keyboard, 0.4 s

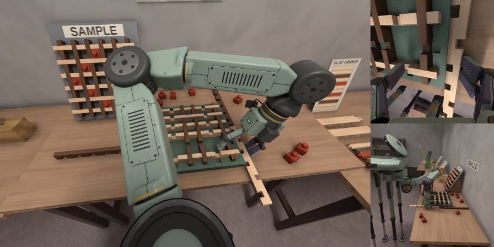R 159 380 246, -34 94 -3, 93 34 11, 100. Base. Head -7 47. Camera 415, 0 73 68, 100 0 0

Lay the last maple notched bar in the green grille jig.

> r6 x1
